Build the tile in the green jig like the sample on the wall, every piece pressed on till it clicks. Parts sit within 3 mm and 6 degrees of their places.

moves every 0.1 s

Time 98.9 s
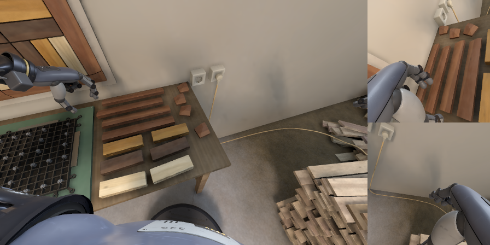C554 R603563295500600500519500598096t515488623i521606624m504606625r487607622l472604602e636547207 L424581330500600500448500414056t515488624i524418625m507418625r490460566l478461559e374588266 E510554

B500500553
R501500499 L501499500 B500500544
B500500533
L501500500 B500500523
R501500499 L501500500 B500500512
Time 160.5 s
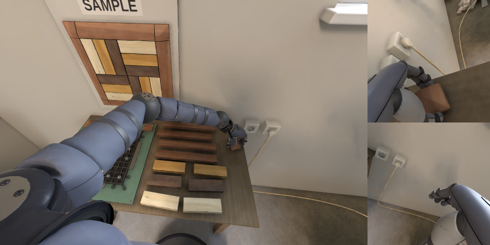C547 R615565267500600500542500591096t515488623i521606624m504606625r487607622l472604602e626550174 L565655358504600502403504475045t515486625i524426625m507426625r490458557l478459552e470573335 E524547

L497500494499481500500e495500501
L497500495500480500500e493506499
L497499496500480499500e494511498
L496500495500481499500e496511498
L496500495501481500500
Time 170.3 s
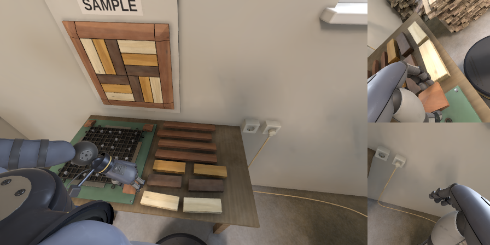C547 R615565267500600500542500591096t515488623i521606624m504606625r487607622l472604602e626550174 L446647303497600501401497513045t515483624i524423625m506423625r490459558l478459552e370550280 E524547

L475500491500497500500
L486501495
hold
hold
hold
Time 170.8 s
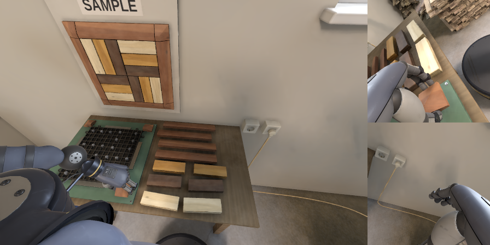C547 R615565267500600500542500591096t515488623i521606624m504606625r487607622l472604602e626550174 L441647301497600501401497511045t515483624i524423625m506423625r490459558l478459552e368548272 E524547

L500507501
L500514501500500501500
L500515501
L500513500
L500510500
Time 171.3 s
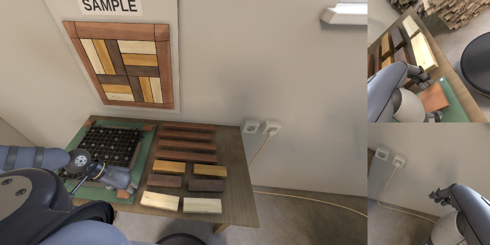C547 R615565267500600500542500591096t515488623i521606624m504606625r487607622l472604602e626550174 L441653301496600501401496511045t515483624i524423625m506423625r490459558l478459552e370550277 E524547

L500507499t500495500i500502500m500503500r500499499e504499510
L500504500t500498500i500501500m500501500r500499500
Lt500501500i500499500m500499500r500501500
Lt500502500i500498500m500498500r500501500
Lt500503500i500496500m500497500
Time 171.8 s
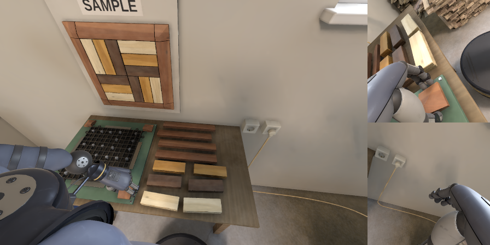C547 R615566267500600500542500591096t515488623i521606624m504606625r487607622l472604602e626550174 L441655302496600501401496511049t515485624i524421625m506421626r490459558l478459552e370550280 E524547

Lt500504500i500495500m500496500
Lt500504500m500496500r500500502l500501503
Lr500499504
Lr500501506
Ll501500502
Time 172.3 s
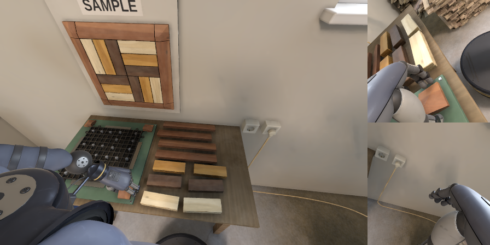C547 R615566267500600500542500591096t515488623i521606624m504606625r487607622l472604602e626550174 L441655302496600501401496511057t515489624i524417625m506417626r490459563l478460555e370550280 E524547

L500498499r500501503
L500491497r500500502l500500502
L502484495r500500502l500500502
L509481495
L517483498l500500502
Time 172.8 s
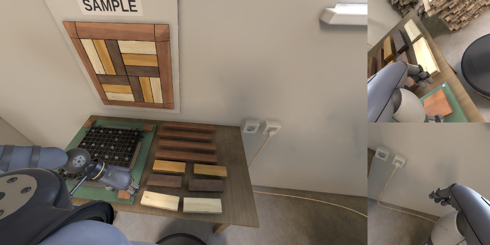C547 R615566267500600500542500591096t515488623i521606624m504606625r487607622l472604602e626550174 L444648300496600501401496511057t515489624i524417625m506417626r490460566l478460558e369548276 E524547

L521493503
L520505505499500500500
L512512504l501501501
L503514501
L499513499
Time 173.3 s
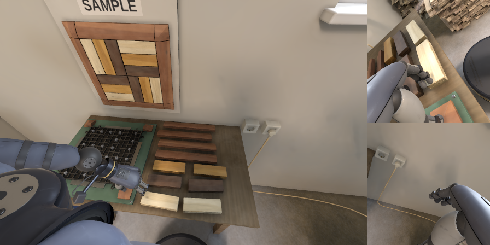C547 R615566267500600500542500591096t515488623i521606624m504606625r487607622l472604602e626550174 L450651301496600500401496511058t515490624i524417625m506417626r490460566l479461560e372551285 E524547

L498514499
L498514500
hold
hold
L497513500
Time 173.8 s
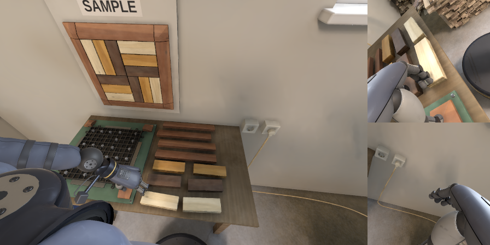C547 R615566267500600500542500591096t515488623i521606624m504606625r487607622l472604602e625550174 L450651302493600501401493511057t515489623i524417625m506417626r490460566l479461560e372551287 E524547

L498511499t500498501i499500500m500501500
L498502499t500499501i499502500
L500493502i500502500
L508489513501497495500
L516489525504493496500
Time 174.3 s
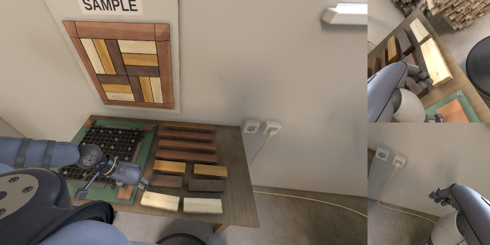C547 R615565267500600500542500591096t515488623i521606624m504606625r487607622l472604602e627550174 L452648305497600502400496508055t515488624i524418625m506418626r490460566l479461560e372550284 E524547

L523494536506490497500
L526498542507488497500
L526500545507487497500
L524501546507487498500
L525500545508487499500
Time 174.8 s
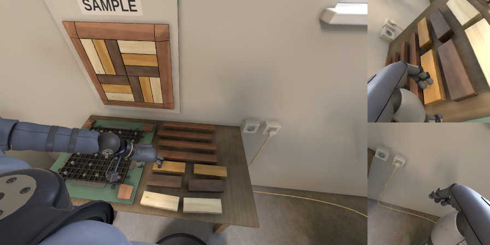C547 R615565267500600500542500591096t515488623i521606624m504606625r487607622l472604602e626550174 L466647328499599513401501485055t515488624i524418625m506418626r490460566l479461560e378555298 E524547

L526500544508487499500
L526500544508486499500e521512529
L525500545508486500500e523511529
L525500546508487500500e526516527
L526500545508487501500e527519525
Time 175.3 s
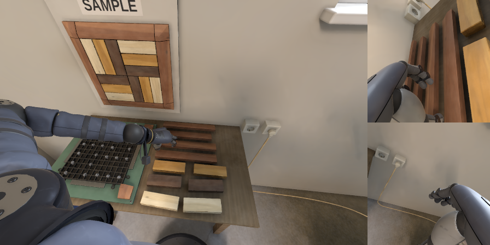C547 R615565267500600500542500591096t515488623i521606624m504606625r487607622l472604602e626550174 L480647353495596527407505463055t515488624i524418625m506418626r490460566l479461560e390562313 E524547

L526500544508487501500e529518524
L526500544508487501500e532516524
L526501544508487502500e535516523
L526501545508487502500e538516522
L525501544507487502500
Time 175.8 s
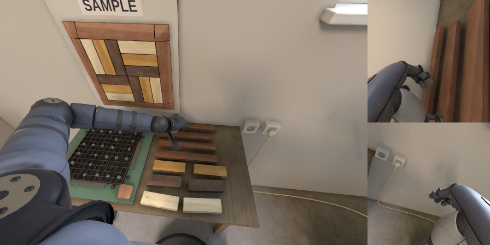C547 R615566267500600500542500591096t515488623i521606624m504606625r487607622l472604602e626550174 L494647377485592537419510443055t515488624i524418625m506418626r490460566l479461560e408571326 E524547

L523501541506488503500
L518503530505491503500
L511506519504494502500
L504505509
hold
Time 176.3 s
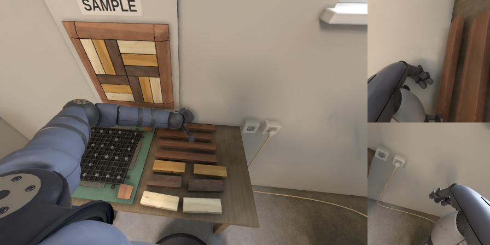C547 R615565267500600500542500591096t515488623i521606624m504606625r487607622l472604602e626550174 L501649389477588541426511434055t515488624i524418625m506418626r490460566l479461560e422577331 E524547

hold
hold
hold
hold
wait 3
L500508500
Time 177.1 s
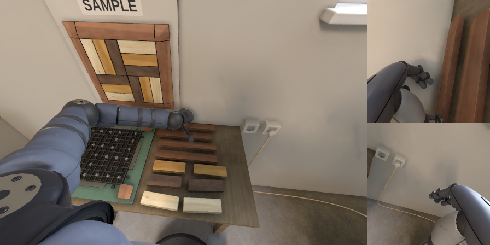C547 R615565267500600500542500591096t515488623i521606624m504606625r487607622l472604602e626550174 L501649389477588541426511434055t515488624i524418625m506418626r490460566l479461560e422577331 E524547

L500515501
L501515501
L501510500
L500506496
L498505492500499500500e499501499
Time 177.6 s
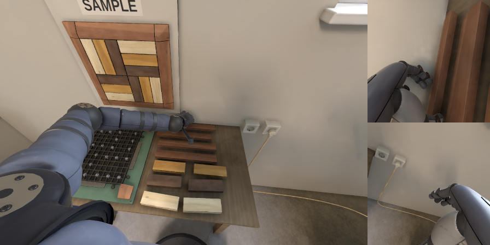C547 R615565267500600500542500591096t515488623i521606624m504606625r487607622l472604602e626550174 L501654389477588541426512434055t515488624i523417625m506418626r490460566l479461560e424580331 E524547

L498505486e496501498
L498504482e494501497
L498504480t501501500i501504500e493502497
L497504479e494502497
L497504480t502503500i501505500
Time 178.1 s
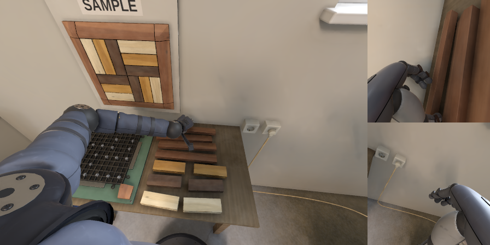C547 R615565267500600500542500591096t515488623i521606624m504606625r487607622l472604602e626550174 L500654381477588542426513433054t513486624i523415625m506418626r490460566l479461560e421580329 E524547

L497504483t503503500i502506500
L498504488t503504500
hold
Lt504504501i501506500
Lt504505501
L499503497i501506500
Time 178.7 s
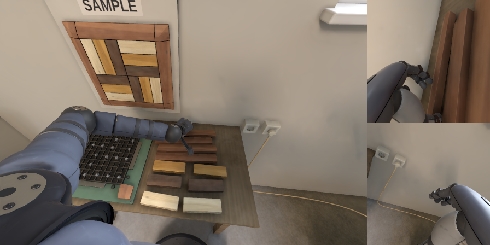C547 R615566267500600500542500591096t515488623i521606624m504606625r487607622l472604602e626550174 L500654377477588542426513433054t513487624i524417625m506418626r490460566l479461560e420581329 E524547

L499495497t505505500i501506500
L500486498497499500500
L502483502495494499500i500501500
L503487504492489499500t499499500i499497500
L505492504490486498500t497497500i499496500
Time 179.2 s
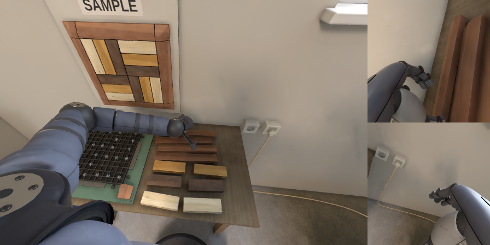C547 R615565267500600500542500591096t515488623i521606624m504606625r487607622l472604602e626550174 L500649377475591533432508427056t518491624i524422625m506418626r490460566l479461560e421578330 E524547

L506495505489485497500
L505497505490485497500i500498500e516497507
L504498504490486497500
L503499504490486496500
L504499505490485495500
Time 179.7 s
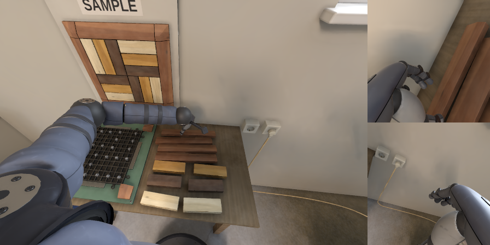C547 R615565267500600500542500591096t515488623i521606624m504606625r487607622l472604602e626550174 L502648378475597508455495411055t515489625i524418625m506418626r490460566l479461560e428577333 E524547

L504500505491485495500
L504500504491486495500
L503500504491486494500
L503500504492485493500
L502500504492485493500
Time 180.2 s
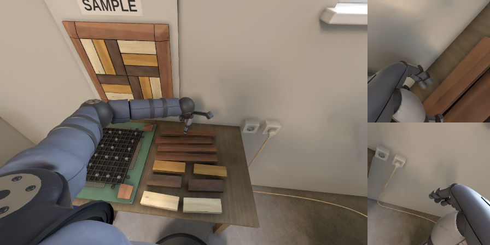C547 R615565267500600500542500591096t515488623i521606624m504606625r487607622l472604602e626550174 L505648380487598485479483404055t515489625i524418625m506418626r490460566l479461560e432579333 E524547

L502500504493487494500
L502500503495490495500
L501500502496493496500
L500500501498496498500
hold
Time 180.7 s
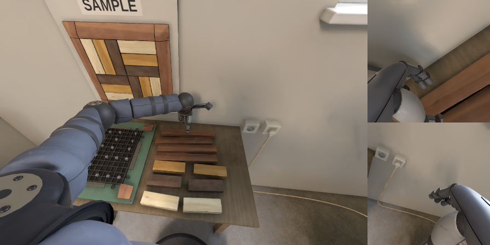C547 R615565267500600500542500591096t515488623i521606624m504606625r487607622l472604602e626550174 L506648381498597475494475403055t515489625i524418625m506418626r490460566l479461560e434580333 E524547

hold
hold
L502507499e502500500
L503514498e505503500
L502517498
L500516499
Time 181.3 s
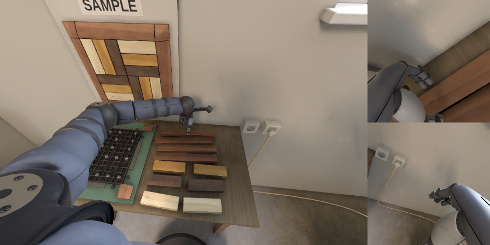C547 R615565267500600500542500591096t515488623i521606624m504606625r487607622l472604602e626550174 L507652380498597475494475403055t515489625i524418625m506418626r490460566l479461560e435581333 E524547

L500514500
L500511500
hold
hold
hold
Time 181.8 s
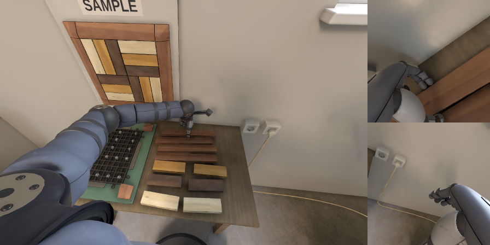C547 R615565267500600500542500591096t515488623i521606624m504606625r487607622l472604602e626550174 L507656381498597476494476403055t515489625i523419625m506418625r490460566l479461560e436583333 E524547

Lt500496500i500504500m500504500
L499504499t500488500i500512500m500512500
Lt500488500m500512500
Lt500499500i500501500m500500499
Lt501488498i499503499m500503498r500500499l500499499
Lt502476495i499508498m499508497r500500497l500500497
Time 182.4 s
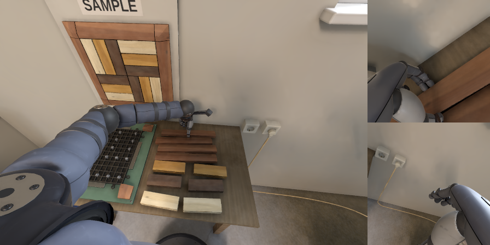C547 R615565267500600500542500591096t515488623i521606624m504606625r487607622l472604602e626550174 L507656381498597476494476403047t515486625i524423625m506423625r490460566l479461560e436583333 E524547

Lt502469492i499513497m499513496l501500497
Lt502472493r500500497l501500497
L499501499499499500500t502471493i499516498m500515496r500500497l501499497
L499492499r500500497
L498481499r500500497l500500498
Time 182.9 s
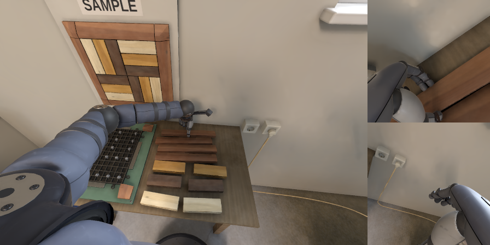C547 R615565267500600500542500591096t515488623i521606624m504606625r487607622l472604602e626550174 L507656380499597475495475403045t515483624i524423626m506423625r490460561l479460555e436583332 E524547

L495472499r500500497l500500498
L488471495500501500500
L474479490501501500500
L461488487502501500500i498515497r500499498l500499499e458488490
L453495484502501500500e453488485
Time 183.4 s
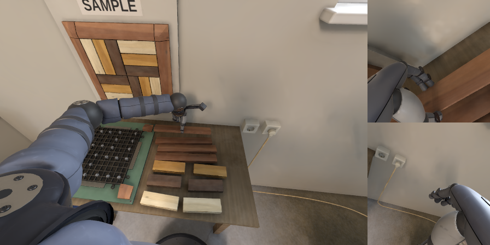C547 R615566267500600500542500591096t515488623i521606624m504606625r487607622l472604602e626550174 L496644377498597477494477403045t515483624i524424626m507423625r491460558l479460553e422577331 E524547

L451498482502501500500e452488481
L451500482502500500500r499499499l500499499
L451500484502500500500
L450499488502501500500
L448499492503501500500r500498499
